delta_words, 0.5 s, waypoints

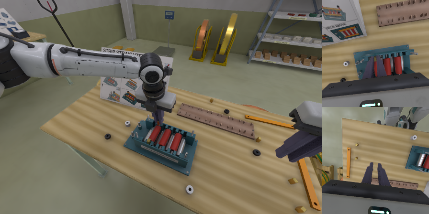R 354 340 146, 0 100 0, -91 0 41, 18. L -8 412 326, 7 99 14, 91 -1 -41, 10. Base. Camera 518, 0 72 70, 100 0 0

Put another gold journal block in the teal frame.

R right 0 L down 11 open 10 B500500500
